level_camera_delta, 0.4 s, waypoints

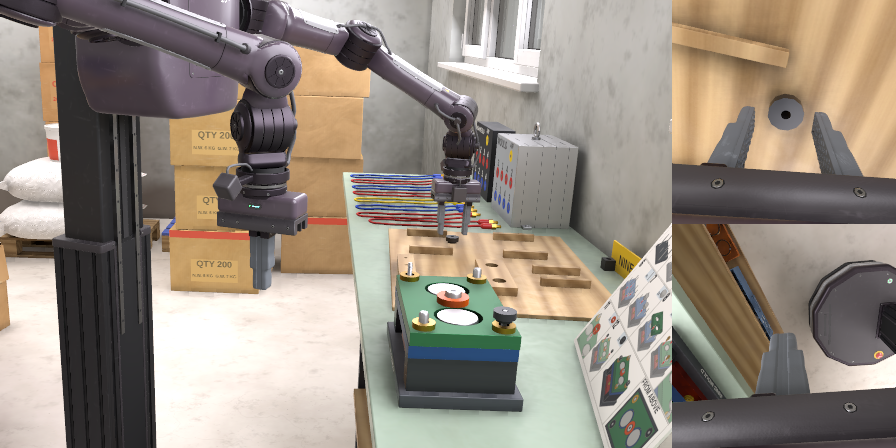R -89 324 920, 0 100 0, -95 0 32, 0. L 299 448 1683, 0 100 0, 100 1 7, 48. Base. Camera 491, 1 26 97, 100 -3 0

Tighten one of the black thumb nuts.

R500500500500500500501 L501516501501500499500 B500500500
